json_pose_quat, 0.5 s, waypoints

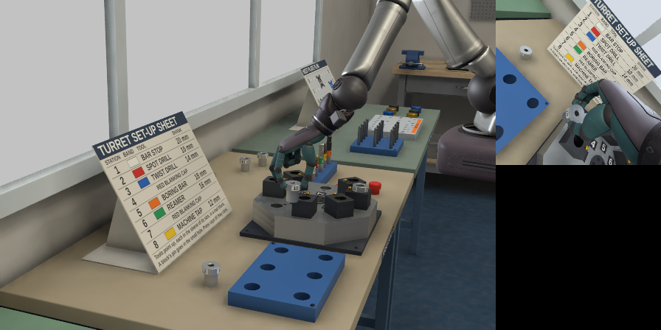R 401 404 163, 0 1 -100, 90 43 1, 29, tips 15 24 124, 25 68 125, 6 69 125, -10 42 56, -22 41 51. Base. Camera -185 1636 590, 48 -83 -27, -86 -50 2
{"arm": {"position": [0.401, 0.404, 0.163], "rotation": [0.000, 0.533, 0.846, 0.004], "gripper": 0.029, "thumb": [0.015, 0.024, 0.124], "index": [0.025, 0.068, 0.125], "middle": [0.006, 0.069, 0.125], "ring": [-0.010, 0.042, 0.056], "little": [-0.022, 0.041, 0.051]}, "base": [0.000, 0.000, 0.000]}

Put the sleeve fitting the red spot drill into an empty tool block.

{"arm": {"position": [0.330, 0.303, 0.181], "rotation": [-0.001, 0.504, 0.864, -0.001], "gripper": 0.015, "thumb": [0.018, 0.052, 0.115], "index": [0.022, 0.054, 0.121], "middle": [0.006, 0.057, 0.120], "little": [-0.021, 0.041, 0.052]}}
